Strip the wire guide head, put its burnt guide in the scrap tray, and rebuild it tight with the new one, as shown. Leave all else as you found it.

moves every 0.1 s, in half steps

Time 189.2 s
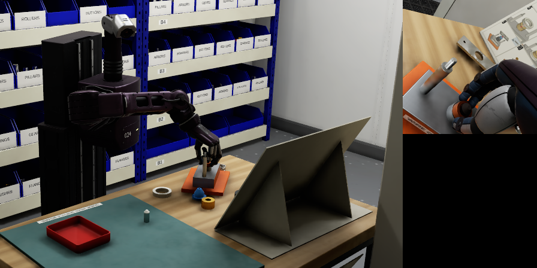C518 R510672709501600500599499484019t512521605i520553606m506553606r492534556l482533550e427626681

Rt501507498i499498499m499495498r500500499l500500499
Rt501511497i499497498m499493498r500500497l500500498
Rt501510498i499496499l501500498
Rl501500498
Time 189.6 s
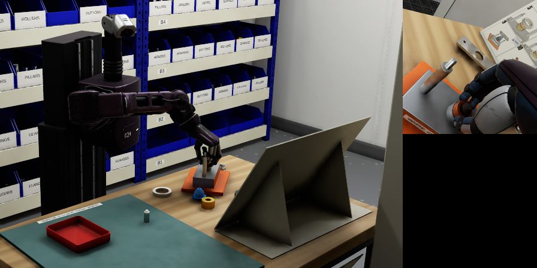C518 R510672709501600500599500484017t513523604i520553605m505552605r492534553l482533548e427626681

Rr500500498l501501498
Rt500509498r500500498
Rr500500498l500500498
R499496502t500510498i499495499r500500498l500500498
R499478502r500500498
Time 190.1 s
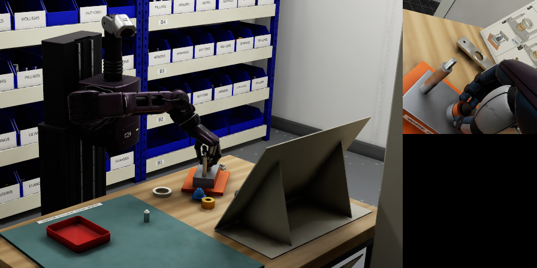C518 R510671709500600500599500484016t513523605i520553606m505552606r492534550l482534545e427626681

R501454503i499495498r500500498l500500498
R504428506t499510497r500501498
R515416513l500501499
R540442530l500501499e542456525
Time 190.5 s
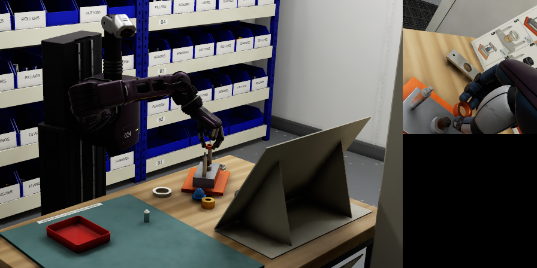C518 R513657711501600500599499484016t512523604i520552605m505552606r492535548l482534544e428621683

R566480547r500501499e570458532
R580516556
R582538559500500500500t500512497m500494498
R576554557i499495499r499501499
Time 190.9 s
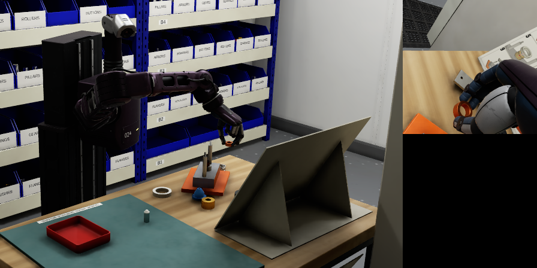C518 R529661722500600500599500484016t512523604i520552605m505552606r492535547l482535543e445615690

R571562553
R556572542m500493497e569518527
R537580527
R518576515
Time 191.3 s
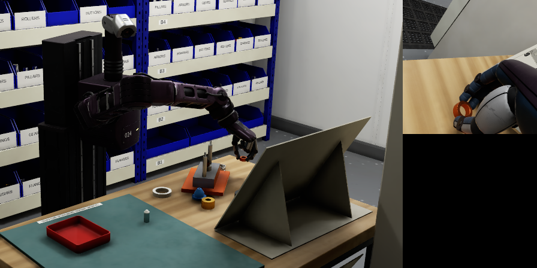C518 R539676729499600500599501484016t512523604i519553605m505552606r491536547l482535543e459618696

R506566506
R499550504
R497536503
R499518502
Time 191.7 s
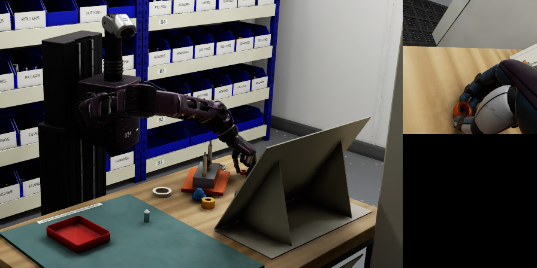C518 R539686730500600500599500484016t512523604i519553605m505552606r491536547l482535543e462624695

R499506502
hold
hold
Rt500509498i500495499m500495498
Rt500503499i500498499m500498499
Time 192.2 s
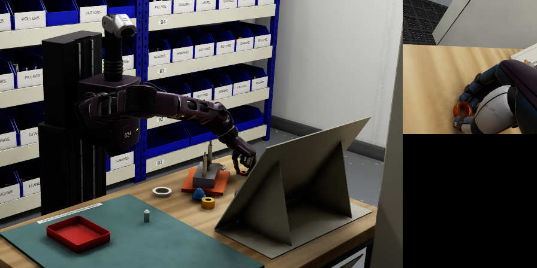C518 R539686730500600500599500484016t512523604i520553605m505552606r491536547l482535543e463625695

Rt500499500i500501500m500501500
Rt500497500i499504500m500503500
Rt500496500i499506500m500505500
Rt500493500i500508500m500510500r500499503l500500502
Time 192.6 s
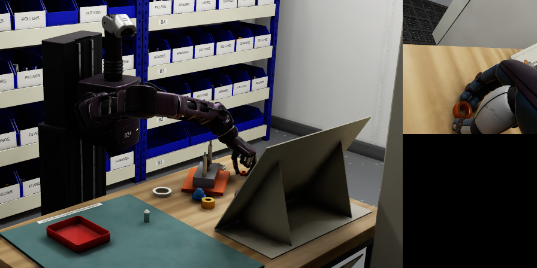C518 R539686730500600500599500484023t512520605i519556605m505555606r491536547l482535543e463625695

Rt501496500m500508500l500499503
Rt501499500i501503500m500504500r500498506l501498505
Rr500500504
Rr500500503l500500502
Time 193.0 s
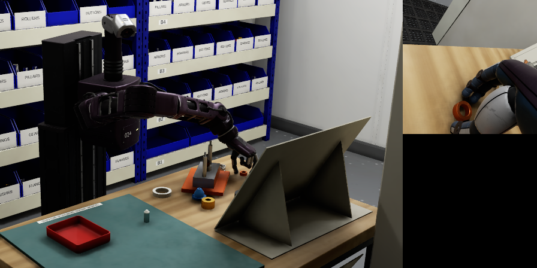C518 R539686730500600500599500484033t513517605i520562605m505562606r491534552l482533548e463625695

Rr500500502l500500501
Rl500500502
R499494502r500500502
R499468502e492480504
R499436502r500500501e487466508
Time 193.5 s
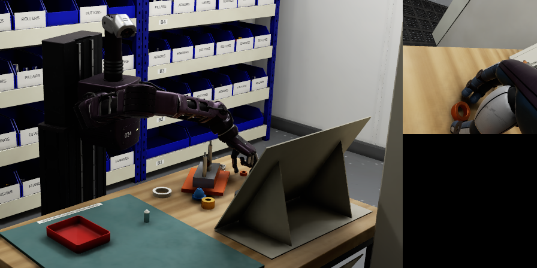C518 R539684730500600500599500484032t513517605i520562605m505562606r491534555l482533550e462623696

R497410503e480458508
R492398499e475458506
R472404482e456464494
R446422465
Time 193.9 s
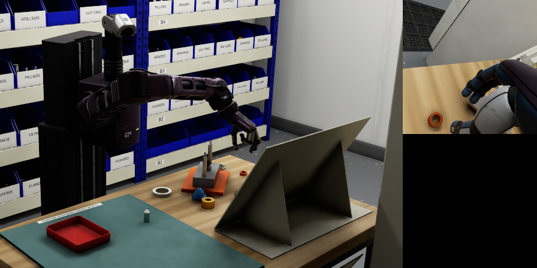C518 R537665728500600500599500484032t513517605i520562605m505562606r491534555l482533550e456615696

R422454449
R412484441
R414502442
R420510448e413528465
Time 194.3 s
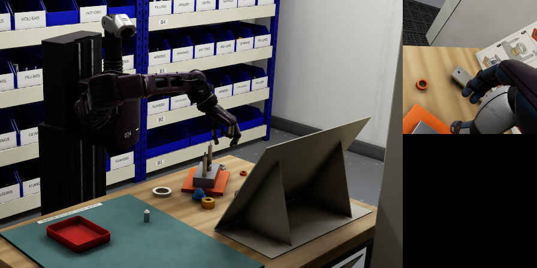C518 R520659716501600500599499484032t513517605i520562605m505562606r491534555l482533550e438617687

R437518460
R454522472
R475518485
hold
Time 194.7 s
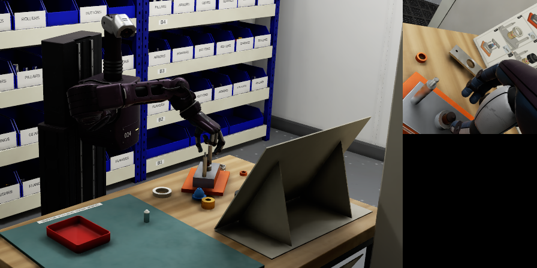C518 R510663709501600500599499484032t513517605i520562605m505562606r491534555l482533550e427622683

hold
hold
R500522500t500505500i500495500m500494500
R500542500
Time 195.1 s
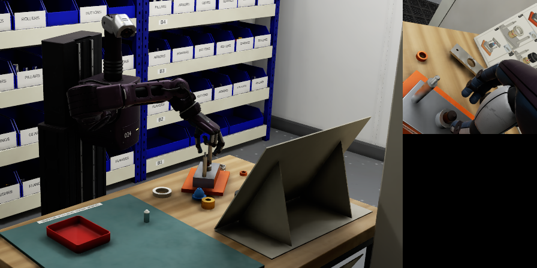C518 R510664709500600500599500484030t513518605i520561605m505561606r491534555l482533550e427623682

R499546502t500505500i500495500m500494499
R501532503t500505500i500495500m500494499
R499516504t500504500i500495500m500494500
Rt500504500i500495500
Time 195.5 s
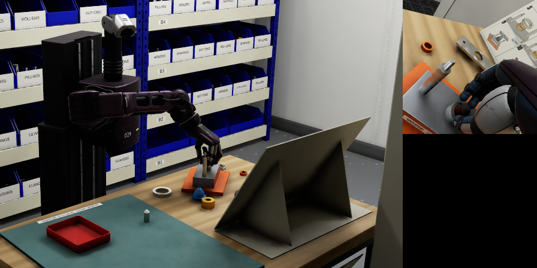C518 R510672709500600500599500484016t513524605i520554605m505552605r491534555l482533550e427626681

R499500502t500504500i500494500m500495500
Rt500505500i500494500m500495500
Rt499505500i500494500m500494500
Rt500502499i500498499m500499499
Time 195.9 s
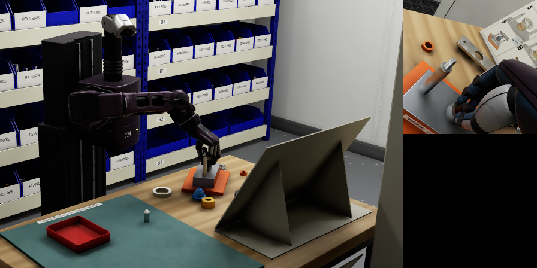C518 R510672709500600500599500484008t513527605i521548606m505548606r491534555l482533550e427626681

Rt500507498i499497499m500498498r500500499l501500499
Rt501511496i498496498m500496497r500500497l501500498
Rt501510497
Rt501510497i499494498m500495498l501500498
